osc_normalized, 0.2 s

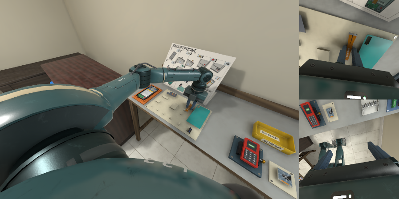R 330 -340 259, 0 0 -100, 0 -100 0, 110. L 563 153 16, -7 0 -100, 3 -100 -1, 18. Base. Camera 91 56 460, 54 49 -68, 67 -74 0

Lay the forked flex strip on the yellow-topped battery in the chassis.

[0.000, 0.000, 0.000, 0.000, 0.000, 0.000, -1.00, 0.000, 0.000, 0.000, 0.000, 0.000, 0.000, 0.79, 0.000, 0.000, 0.000]
